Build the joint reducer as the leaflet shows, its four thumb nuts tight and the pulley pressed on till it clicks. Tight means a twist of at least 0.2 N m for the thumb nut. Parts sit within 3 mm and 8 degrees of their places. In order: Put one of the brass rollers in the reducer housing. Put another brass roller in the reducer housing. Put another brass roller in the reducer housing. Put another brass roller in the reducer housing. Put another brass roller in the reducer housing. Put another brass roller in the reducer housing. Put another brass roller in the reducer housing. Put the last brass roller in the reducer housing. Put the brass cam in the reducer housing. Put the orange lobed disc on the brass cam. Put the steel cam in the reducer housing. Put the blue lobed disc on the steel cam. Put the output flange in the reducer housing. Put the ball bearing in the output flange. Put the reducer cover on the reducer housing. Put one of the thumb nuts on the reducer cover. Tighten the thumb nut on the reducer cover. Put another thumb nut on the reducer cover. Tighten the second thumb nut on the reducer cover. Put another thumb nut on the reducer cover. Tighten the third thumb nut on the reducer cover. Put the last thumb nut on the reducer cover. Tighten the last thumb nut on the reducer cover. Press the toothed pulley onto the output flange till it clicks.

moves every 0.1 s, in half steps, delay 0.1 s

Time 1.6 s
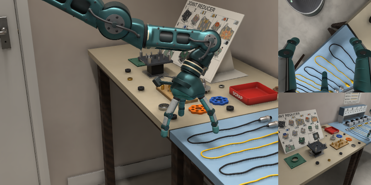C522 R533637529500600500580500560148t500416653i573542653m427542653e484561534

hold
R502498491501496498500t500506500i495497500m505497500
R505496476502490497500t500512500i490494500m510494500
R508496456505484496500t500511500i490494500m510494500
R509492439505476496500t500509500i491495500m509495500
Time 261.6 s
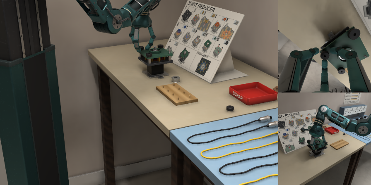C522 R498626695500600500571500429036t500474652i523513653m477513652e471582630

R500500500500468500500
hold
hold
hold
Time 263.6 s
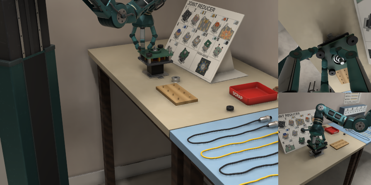C522 R502626694500600500583500444038t500470653i522513652m477513652e475577634

R508500519t500506498
R490500533t500507498
R480498520
R478498496t500499500
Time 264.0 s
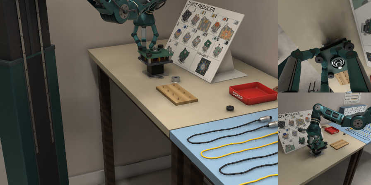C522 R503626699500600500583500444036t500476652i523513652m476514653e477574637

R470500493
R467500500m503498499
R472500511
R478500516m505497498
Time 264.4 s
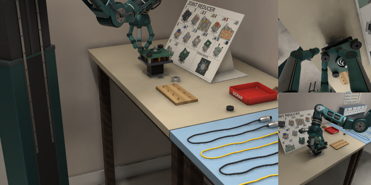C522 R497626698500600500583500444038t500474652i523513652m474515653e473577636

R477500497
R477500475m506496498
R493500472m503499499
R512498484m499500500
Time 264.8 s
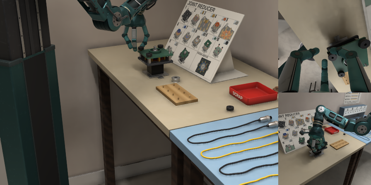C522 R493626696500600500583500444035t500474652i524514653m479512651e470580634

R519500482m498501501
R517500478i497498499
R511500473i496497499
R505500474i495497498
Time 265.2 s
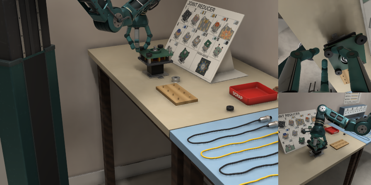C522 R496625693500600500583500444038t500474652i526515653m478513652e471581632

R515502481i494496498
R526500492i493496498
R524500508i497498499
R513500520i501500500
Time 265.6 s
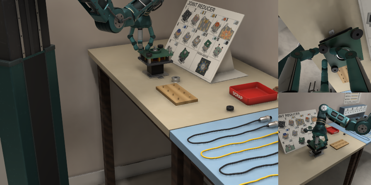C522 R500626690500600500583500444035t500473652i521512652m477513652e473581630

R513500522t500501500i502501501
R520500520i502501501
R526500512t500503500
R524500508t500505499
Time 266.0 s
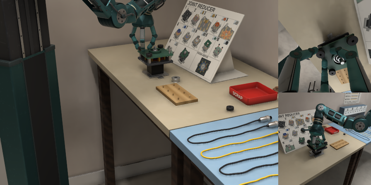C522 R501626694500600500583500444037t500470653i522513652m477513652e475577634

R507500520
R489500532t500507498
R479498517t500503499
R478500496t500499500
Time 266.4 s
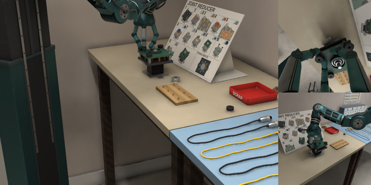C522 R503626698500600500583500444035t500475652i522513652m477513652e477574637

R470500493
R467500500
R470500513t500499500m503498499
R477500517m504498499
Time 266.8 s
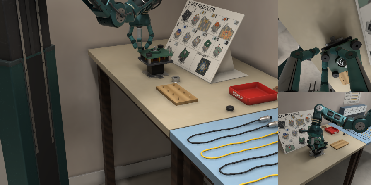C522 R497626698500600500583500444038t500474652i522513652m474515653e473577635

R477500497m506497498
R477500475
R492500471m503498499
R512500481m499500500
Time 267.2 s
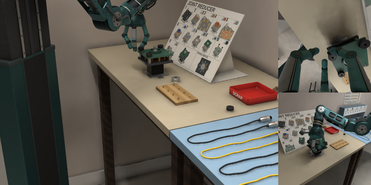C522 R492626696500600500583500444035t500474652i523514653m479512652e470580634

R519502482
R519500479m498501501
R511500473i496498498
R503500472i495497498
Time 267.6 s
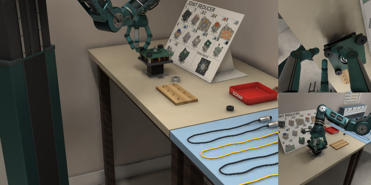C522 R496625693500600500583500444038t500474652i526515653m477513652e471581632

R503500480i494497498
R509500492i493496498
R509500514
R509500532i495497499
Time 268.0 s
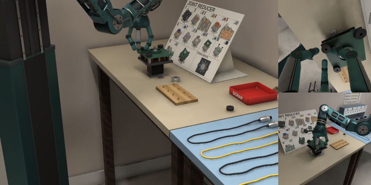C522 R497626690500600500583500444037t500474652i524514652m477513653e471582630

R505500526
Ri499500500
Ri503502501
hold
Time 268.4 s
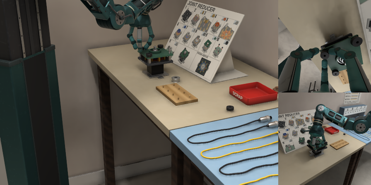C522 R498626695500600500583500444033t500474652i519511651m477513653e473579633

hold
hold
R502500501
hold
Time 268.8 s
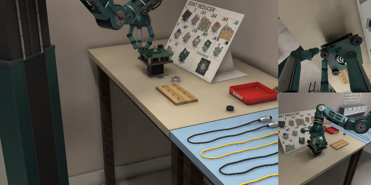C522 R498626694500600500583500444036t500474652i522513652m477513653e473579633

hold
R501500498
hold
hold
R505500484
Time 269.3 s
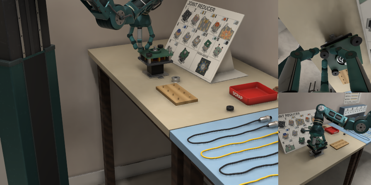C522 R499626694500600500583500444036t500474652i522513652m477513653e473579633

R509500469
R509500484
R510500507
R514500518
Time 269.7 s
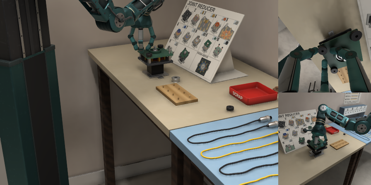C522 R500626691500600500583500444037t500472653i522513652m477513653e473580631

R520500520t500504499
R525500514
R524500508t500506499
R508500519t500507499
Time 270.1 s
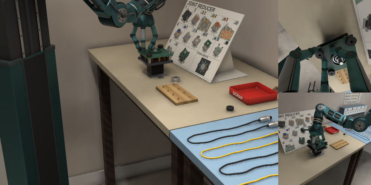C522 R503626694500600500583500444038t500470653i522513652m477513653e476577634

R490500530t500507498
R480498520t500503499
R478500499t500498500
R472500494
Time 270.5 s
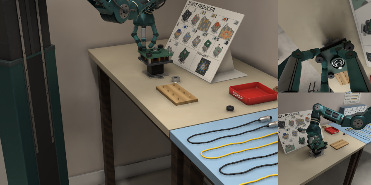C522 R502626699500600500583500444034t500477652i522513652m476514653e476574637

R467500500m502499499
R469500511m504498499
R475500516
R475500496m506497498
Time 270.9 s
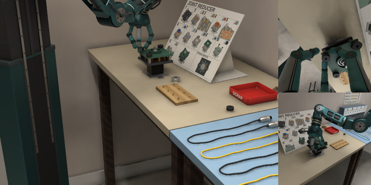C522 R497626698500600500583500444038t500474652i522513652m473515654e473577636

R477500475m507496498
R493500472m503498499
R512500484m499500500
R519500482
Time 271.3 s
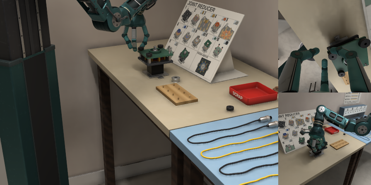C522 R493625696500600501583500444035t500474652i524514653m479512652e470581633

R517500478
R509502474
R507500475i495497498
R516500482
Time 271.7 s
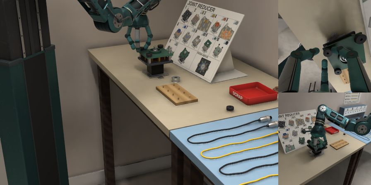C522 R496626693500600500583500444038t500474652i526515654m478513652e471581631

R526500492i494497498
R522500507i498499499
R511500518i501500500
R515500524i502501501
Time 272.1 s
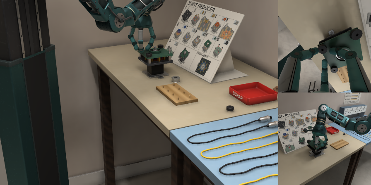C522 R500626690500600500583500444035t500473653i521512652m478513652e473580631

R520500520
R526500512t500504499
R524500508t500505499
R508500519t500506498
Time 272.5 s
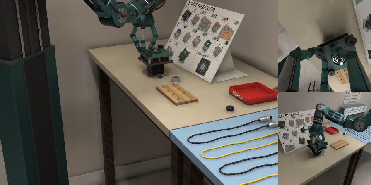C522 R503626694500600500583500444038t500470653i523513652m478513652e476576634

R489500532t500506498
R480498520t500503499
R477500497t500499500
R472500491t500498501
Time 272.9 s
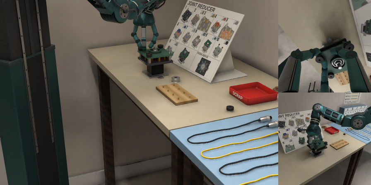C522 R503626699500600500583500444035t500476652i523513653m477514652e476574637

R467500500m502499500
R469500511
R475500516m504498499
R477500497m506497499
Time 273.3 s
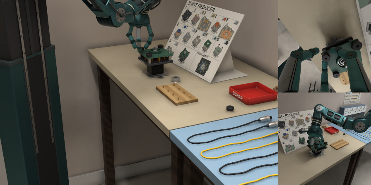C522 R498626698500600500583500444038t500474652i523513653m474515653e473577636

R478500476m506496498
R493500472m503498499
R511500483m499500500
R519500482
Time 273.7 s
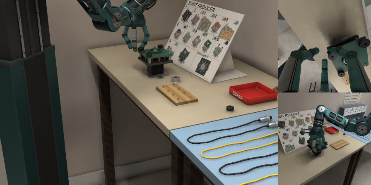C522 R493625696500600501583500444036t500474653i525514653m479512652e470581633

R517500478i497498499
R509502474i496498498
R507500475i495497498
R516500482
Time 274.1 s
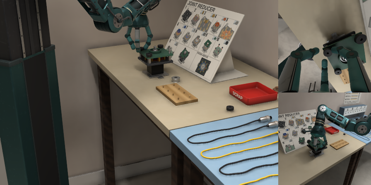C522 R496626693500600500583500444038t500474653i526515653m478513652e471581631

R526500492i494497498
R522500507i498499500
R511500518i501500501
R515500524
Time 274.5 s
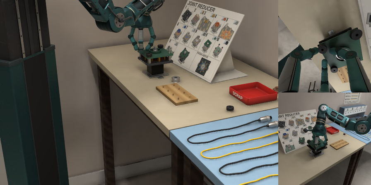C522 R500626690500600500583500444035t500473653i521512652m478513652e473580631

R520500520t500503499
R526500512
R526500505t500505498
R519500505t500506498
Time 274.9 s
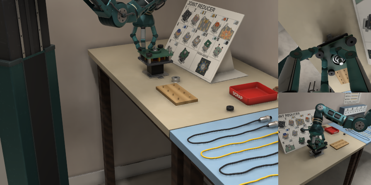C522 R503626695500600500583500444038t500470654i522513653m478513652e476576634

R506500505t500507498
R478498499t500507498
R458498493
R463500492
